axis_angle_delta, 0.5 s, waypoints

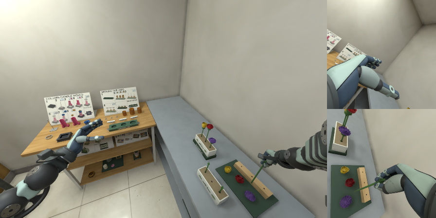R 491 -445 267, -1 1 -100, 90 -44 -1, 1, tips 12 34 104, 20 47 106, 5 47 105, -8 34 53. L 456 303 460, 56 -82 9, -81 -57 -14, 81, tips 13 10 103, 18 -89 104, 3 -89 105, -11 -90 102. Base. Camera 143 9 769, 84 8 -53, 10 -100 0

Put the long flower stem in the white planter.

right position: 0.3 13.6 0.8; rotation: 0.02 0.01 1.00 13.1; gripper: 0.0; thumb: 0.0 0.0 -0.1; index: 0.0 -0.1 0.0; middle: 0.0 0.0 0.0; ring: 0.0 0.0 0.1
left position: 0.0 0.2 -0.1
